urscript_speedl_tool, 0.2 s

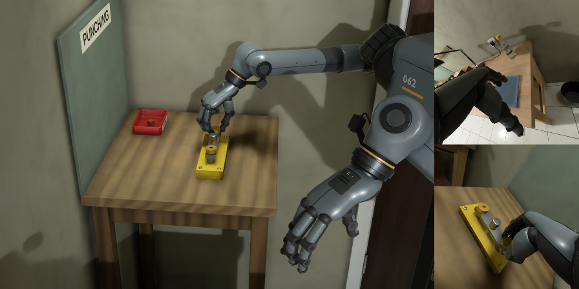R 1 750 1387, 1 100 -1, -94 1 -33, 18, tips 18 34 122, 25 66 124, 6 69 124, -13 40 59. L 165 568 679, 0 100 0, 90 0 44, 96, tips 17 13 122, 29 -106 123, 6 -107 125, -18 -107 121. Base. Camera 822, 0 50 87, 100 0 0

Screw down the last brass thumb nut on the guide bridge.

speedl(in_tool([0.010, 0.003, -0.001, -0.01, 0.01, 1.67]), a=5) # right
rq_move(246) # right
set_thumb([-0.011, -0.064, 0.037]) # right
set_index([0.000, 0.040, 0.016]) # right
set_middle([0.000, 0.037, 0.016]) # right
set_ring([0.000, 0.005, -0.009]) # right
speedl(in_tool([0.000, 0.000, 0.000, 0.00, 0.00, 0.00]), a=5) # left
rq_move(0) # left
set_thumb([0.000, 0.000, 0.000]) # left
set_index([0.000, 0.000, 0.000]) # left
set_middle([0.000, 0.000, 0.000]) # left
set_ring([0.000, 0.000, 0.000]) # left
set_base([0.000, 0.000, 0.00])
